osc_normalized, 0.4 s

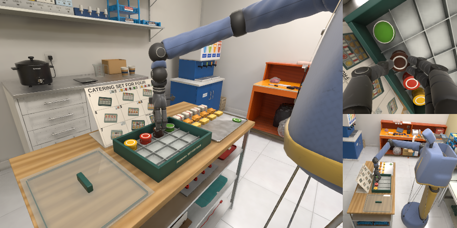R 753 -138 76, 1 0 -100, -89 45 -1, 33, tips 0 -27 176, 15 29 178, -15 29 179. Base. Camera 132 407 471, 65 -66 -37, -71 -71 3

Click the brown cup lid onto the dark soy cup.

[0.004, -0.003, -0.040, 0.000, 0.000, 0.000, 0.77, 0.000, 0.000, 0.000, 0.000, 0.000, 0.000, 0.000, 0.000, 0.000, 0.000, 0.000, 0.000]
